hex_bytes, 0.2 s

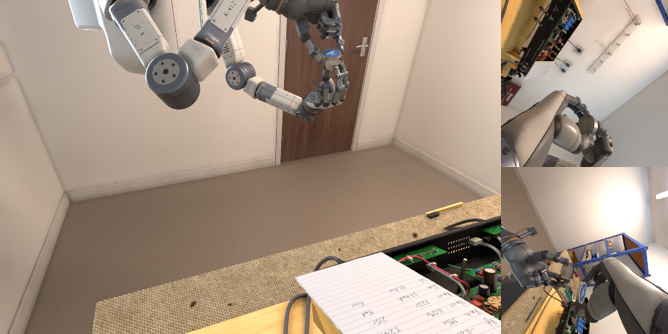R 174 106 667, 45 82 -36, 84 -25 48, 24, tips 16 19 124, 15 71 125, 7 44 64, -10 41 57, -22 41 52. L 198 147 713, -11 -95 -29, -30 -25 92, 32, tips 16 -23 124, 23 -69 125, 7 -70 125, -10 -43 56, -22 -42 50. Camera 533, -1 51 86, 100 1 0

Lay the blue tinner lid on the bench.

72B60F8BB80E7F1816E8A8008008008008008008008008007FC8107F2800800800800800800800800800D46800800800800800800800800800800800800800800800
